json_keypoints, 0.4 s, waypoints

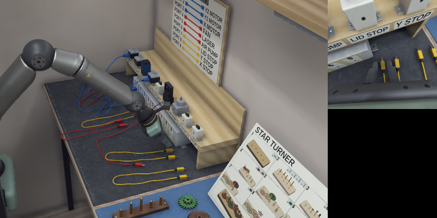R -60 -674 49, -11 -56 -82, -98 19 1, 22. Camera -1267 -195 1025, 79 -30 -54, -33 -94 4
{"arm": {"points": [-46.2, -606.6, 147.1, -39.4, -677.7, 48.5, -80.2, -669.9, 48.8]}}

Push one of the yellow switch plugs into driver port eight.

{"arm": {"points": [-49.6, -604.4, 116.1, -38.6, -675.3, 17.8, -79.7, -669.4, 17.7]}}
